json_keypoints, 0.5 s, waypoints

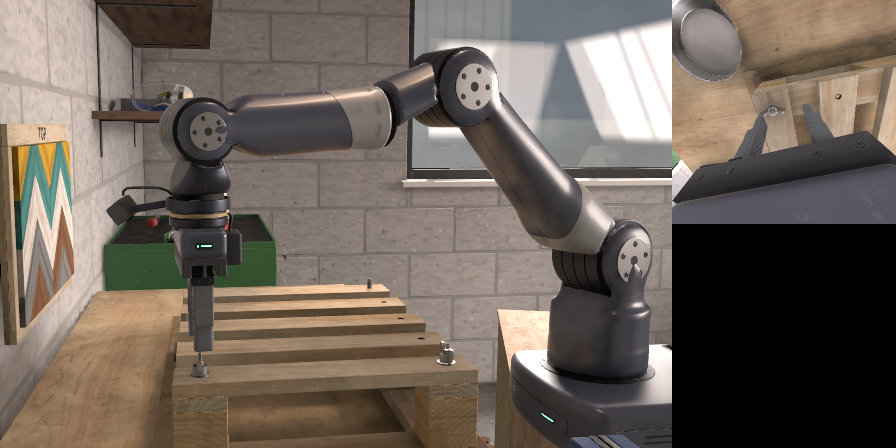R 644 190 176, 0 -1 -100, 11 -99 1, 53. Base. Camera 634 1035 403, -16 -98 -13, -99 17 1
{"arm": {"points": [644.2, 191.7, 295.6, 640.3, 226.7, 175.2, 648.1, 153.8, 176.1]}, "base": [0.0, 0.0, 0.000]}

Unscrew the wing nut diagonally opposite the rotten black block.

{"arm": {"points": [642.1, 207.9, 268.8, 643.0, 243.8, 148.6, 643.2, 170.4, 149.1]}, "base": [0.0, 0.1, 0.000]}
